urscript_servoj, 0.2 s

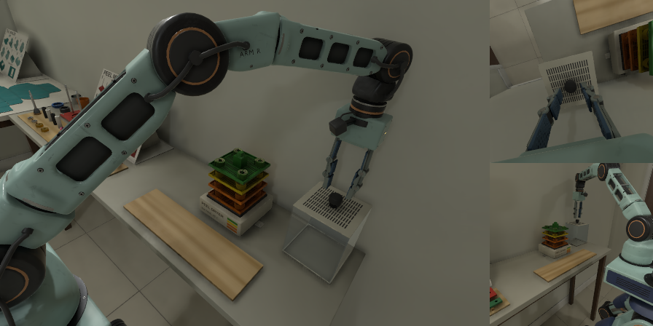R joints 20 43 -12 55 8 83 -28, 588 -269 1042, 0 0 -100, 3 100 0, 46. Torso joints 314. Base. Camera 43 -376 1401, 69 49 -54, 62 -78 8
servoj([0.3489, 0.7493, -0.2097, 0.9518, 0.1437, 1.4548, -0.4955])
rq_move(171)
set_torso([0.314])
set_base([0.000, 0.000, 0.0000])

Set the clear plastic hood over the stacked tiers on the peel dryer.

servoj([0.3477, 0.7498, -0.2086, 0.9910, 0.1434, 1.4148, -0.4990])
set_base([0.000, 0.000, -0.0001])
